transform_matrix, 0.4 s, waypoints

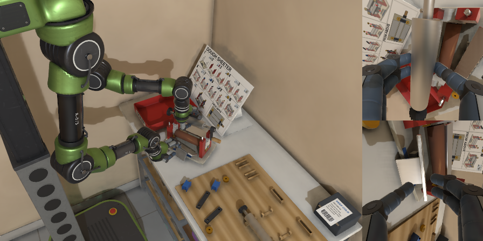R 431 -132 85, 81 19 -56, 54 15 83, 26, tips 0 -22 146, 12 21 147, -12 21 147. L 540 -98 184, 52 23 -83, -75 -34 -56, 29, tips 0 24 144, 12 -23 146, -12 -22 146. Base. Camera -94 -996 1223, 39 61 -69, 84 -55 0
right matrix: -0.238 0.542 0.806 0.431 0.971 0.148 0.188 -0.132 -0.017 0.827 -0.561 0.085; gripper: 0.026; thumb: 0.000 -0.022 0.146; index: 0.012 0.021 0.147; middle: -0.012 0.021 0.147
left matrix: 0.415 -0.750 0.516 0.540 -0.910 -0.345 0.231 -0.098 0.005 -0.565 -0.825 0.184; gripper: 0.029; thumb: 0.000 0.024 0.144; index: 0.012 -0.023 0.146; middle: -0.012 -0.022 0.146
base: 0.000 0.000 0.000

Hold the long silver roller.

right matrix: -0.263 0.530 0.806 0.433 0.965 0.160 0.210 -0.130 -0.018 0.833 -0.553 0.083
left matrix: 0.311 -0.641 0.701 0.554 -0.951 -0.210 0.229 -0.071 0.000 -0.738 -0.675 0.300; gripper: 0.014; thumb: 0.000 -0.006 0.131; index: 0.012 0.002 0.137; middle: -0.012 0.003 0.136
